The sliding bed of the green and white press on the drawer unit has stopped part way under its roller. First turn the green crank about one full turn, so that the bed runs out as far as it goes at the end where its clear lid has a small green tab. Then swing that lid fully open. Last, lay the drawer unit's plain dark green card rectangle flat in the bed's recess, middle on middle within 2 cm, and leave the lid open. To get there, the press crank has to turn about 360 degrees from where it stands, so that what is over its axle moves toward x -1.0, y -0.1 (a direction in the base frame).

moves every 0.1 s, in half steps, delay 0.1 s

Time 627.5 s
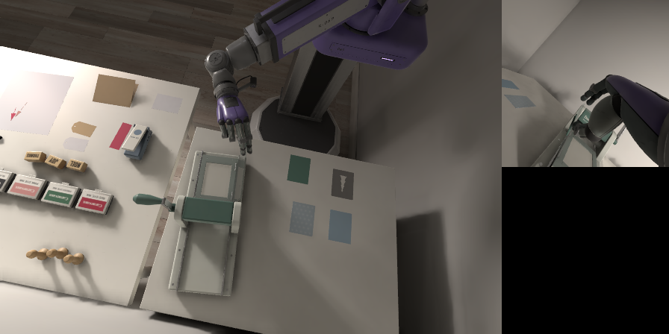C569 R508645323518569430517427434045t515518622i524577623m506578623r491531578l482532570e512624386

R491444478514504500500
R496462460524506502500
R502480446532506503500
R508490444535508503500
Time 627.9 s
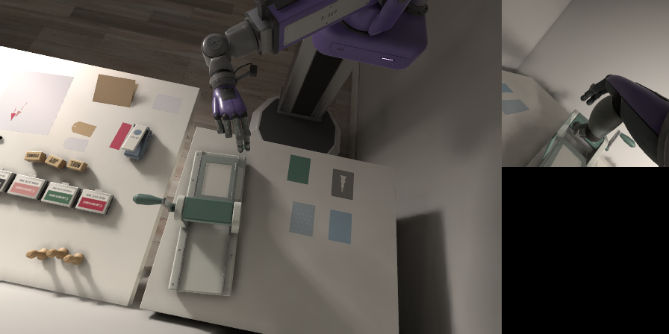C569 R506635319516576437516435426045t515518622i524577623m506578623r491531578l482532570e511611382

R512494448535508503500
R517498451535508503500
R520500454535508503500
R526504457537508501500
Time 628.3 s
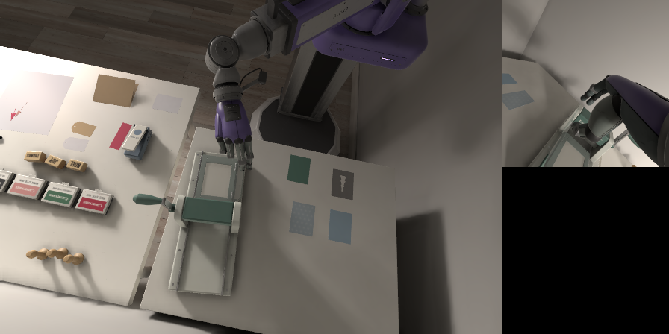C569 R508634308512590458513457411045t515518622i524577623m506578623r491531578l482532570e515600368

R530508461537508501500
R534512466537508504500
R535514470537508504500
R539518474537508501500
